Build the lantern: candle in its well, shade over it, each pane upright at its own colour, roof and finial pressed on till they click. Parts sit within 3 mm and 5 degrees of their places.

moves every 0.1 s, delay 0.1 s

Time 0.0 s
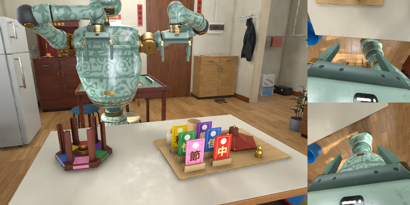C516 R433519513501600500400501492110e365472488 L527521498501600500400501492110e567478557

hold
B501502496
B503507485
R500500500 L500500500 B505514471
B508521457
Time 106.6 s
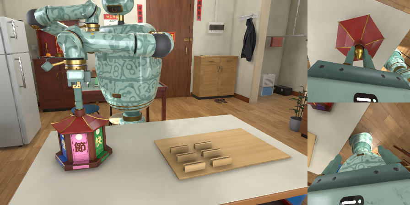C516 R430519502501600499411501545110e359472516 L436553417500600499472501596025e505503441

L501501500
L501498500
hold
hold
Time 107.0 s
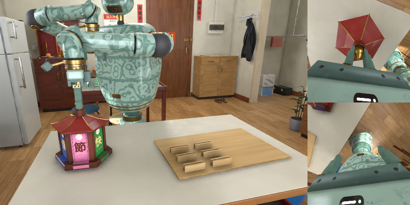C516 R429519501501600500411501545110e359472516 L436553417500600500472500596025e505502441

L501498500501500500526
hold
hold
L500499501
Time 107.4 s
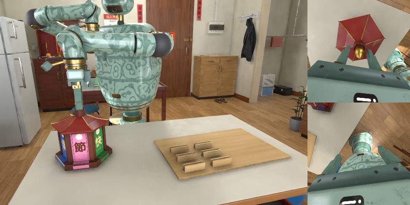C516 R429519501501600500411501545110e359472516 L437553417500600500472500596051e505502441

L500497501
L500487501
L500476501
L501464501
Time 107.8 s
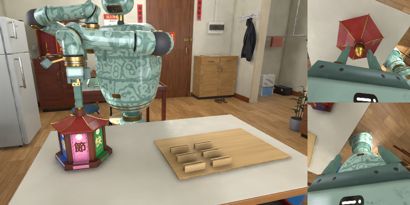C516 R429519501501600500411501545110e359472516 L437549417500600500472500596051e505501441

L504458504
L514464515
L525476527
L534489535
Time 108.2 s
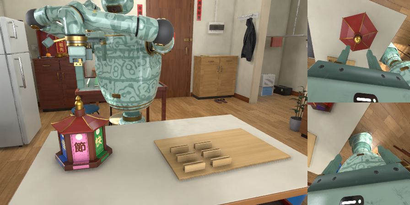C516 R429519501501600500411501545110e359472516 L440534421500600500472500596051e507491441

L537498539
L536504539
L533506536501500499500e533504506
L525507527e523505505
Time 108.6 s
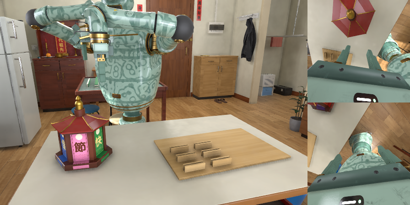C516 R429519501501600500411501545110e359472516 L455533436499600499472501596051e525488443

L516506517
L508504509
hold
hold
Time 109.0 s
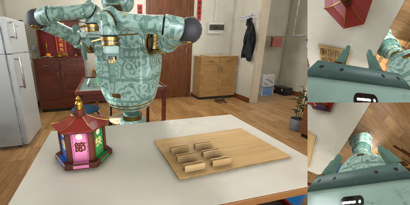C516 R429519501501600500411501545110e359472516 L461535442500600500472500596051e533490444

hold
hold
hold
hold
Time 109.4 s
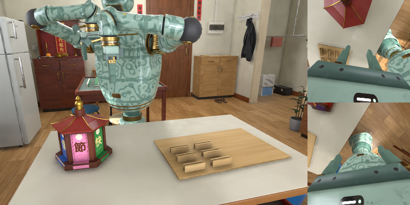C516 R429519501501600500411501545110e359472516 L461535442500600500472500596051e532490444

hold
hold
hold
hold
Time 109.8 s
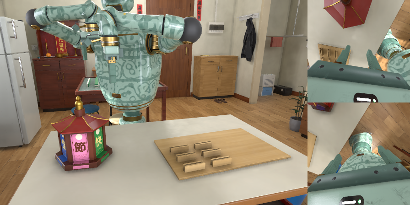C516 R429519501501600500411501545110e359472516 L461535442500600500472500596051e532490444

done
